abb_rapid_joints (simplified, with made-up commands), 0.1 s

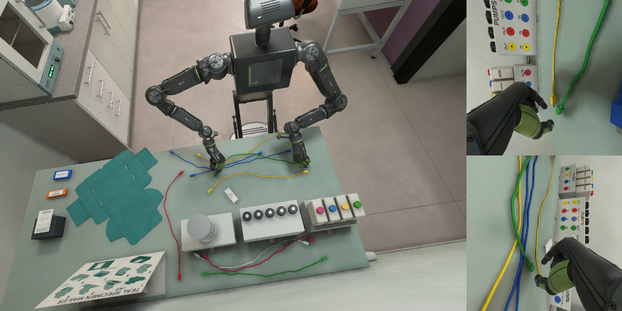R joints 68 77 -117 123 -23 -37 48, 410 -321 44, 56 -39 -73, 58 82 1, 13, tips 15 27 124, 15 66 125, 6 44 75, -10 40 66, -22 39 59. L joints 31 34 -68 115 -14 -90 25, 452 180 44, 31 64 -71, -90 44 2, 14, tips 15 -26 125, 15 -66 126, 6 -44 74, -10 -40 66, -22 -39 59. Torso joints 461. Base. Camera 867 -200 1175, -42 -1 -91, 14 99 -7
T_ROB_R: MoveAbsJ [67.6,77.5,-117.2,123.1,-23.1,-37.4,47.9], v10, fine, tool0;
T_ROB_R: g_MoveTo 12.7;
T_ROB_R: Set_thumb [15.1,27.2,124.0];
T_ROB_R: Set_index [15.1,66.3,125.0];
T_ROB_R: Set_middle [6.1,43.5,74.8];
T_ROB_R: Set_ring [-9.9,40.0,65.8];
T_ROB_R: Set_little [-21.6,39.2,59.2];
T_ROB_L: MoveAbsJ [31.3,34.2,-68.5,115.0,-13.6,-89.6,25.3], v10, fine, tool0;
T_ROB_L: g_MoveTo 13.9;
T_ROB_L: Set_thumb [14.7,-26.2,124.6];
T_ROB_L: Set_index [15.0,-66.3,125.6];
T_ROB_L: Set_middle [6.1,-43.8,74.2];
T_ROB_L: Set_ring [-9.9,-40.1,66.3];
T_ROB_L: Set_little [-21.6,-39.2,59.3];
Set_torso [461.2];
Set_base [0.0,0.0,0.0];

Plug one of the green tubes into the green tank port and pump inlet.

T_ROB_R: MoveAbsJ [67.7,77.5,-117.2,123.2,-23.0,-37.4,47.8], v10, fine, tool0;
T_ROB_R: g_MoveTo 12.8;
T_ROB_R: Set_thumb [15.2,27.0,124.0];
T_ROB_R: Set_index [14.8,66.6,125.0];
T_ROB_R: Set_middle [6.0,43.5,74.9];
T_ROB_R: Set_ring [-9.9,40.0,65.7];
T_ROB_R: Set_little [-21.4,39.2,59.1];
T_ROB_L: MoveAbsJ [23.1,30.6,-58.5,115.0,-18.3,-87.2,17.2], v400, fine, tool0;
T_ROB_L: g_MoveTo 13.8;
T_ROB_L: Set_thumb [14.7,-26.3,124.6];
T_ROB_L: Set_index [14.6,-66.7,125.2];
T_ROB_L: Set_middle [6.0,-43.7,74.2];
T_ROB_L: Set_ring [-9.9,-40.2,66.4];
T_ROB_L: Set_little [-21.2,-39.4,59.2];
